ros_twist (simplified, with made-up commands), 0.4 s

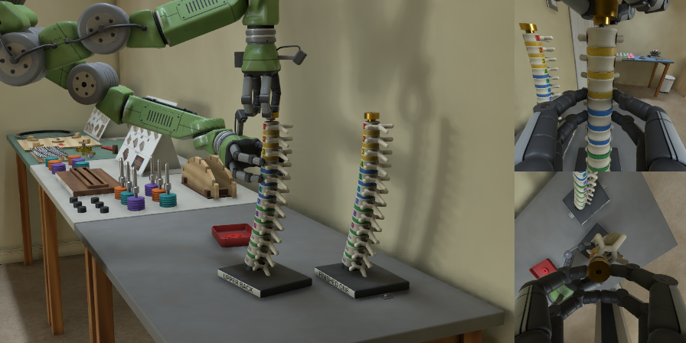R 602 -299 349, 0 0 -100, -47 -88 0, 22, tips 18 -20 131, 18 18 131, -18 7 127, -18 -6 127. L 615 -298 248, 29 -94 -17, -95 -30 0, 29, tips 18 22 146, 18 -23 146, -18 -24 146, -18 23 146. Base. Camera 213 -1713 520, 25 95 -19, 97 -26 -1

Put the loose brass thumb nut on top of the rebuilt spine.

right_twist: {linear: {x: 0.002, y: -0.001, z: -0.003}, angular: {x: 0.00, y: 0.00, z: 0.10}}
right_gripper: {position: 0.024}
right_thumb: {thumb_x: -0.003, thumb_y: -0.022, thumb_z: 0.010}
right_index: {index_x: 0.003, index_y: 0.039, index_z: 0.018}
right_middle: {middle_x: 0.000, middle_y: 0.006, middle_z: 0.003}
right_ring: {ring_x: 0.000, ring_y: -0.008, ring_z: 0.003}
left_twist: {linear: {x: 0.000, y: 0.000, z: 0.000}, angular: {x: 0.00, y: 0.00, z: 0.00}}
left_gripper: {position: 0.014}
left_thumb: {thumb_x: 0.000, thumb_y: 0.000, thumb_z: 0.000}
left_index: {index_x: 0.000, index_y: 0.000, index_z: 0.000}
left_middle: {middle_x: 0.000, middle_y: 0.000, middle_z: 0.000}
left_ring: {ring_x: 0.000, ring_y: 0.000, ring_z: 0.000}
cmd_vel: {linear: {x: 0.000, y: 0.000}, angular: {z: 0.000}}
